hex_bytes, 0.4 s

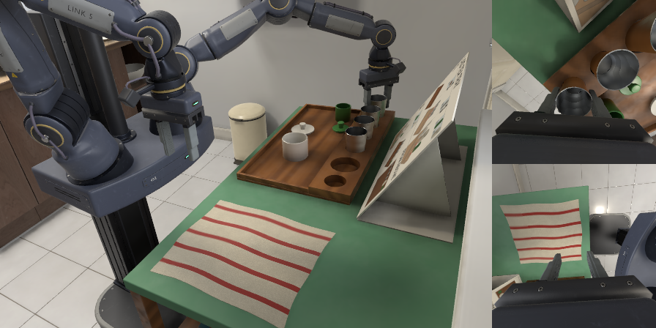R -164 352 661, -1 100 0, -87 0 50, 49. L 367 509 1144, 0 100 0, -97 0 -26, 56. Base. Camera 571, -5 51 86, 99 10 0

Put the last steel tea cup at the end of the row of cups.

8008008008008008008D080980483580080080058E800800800
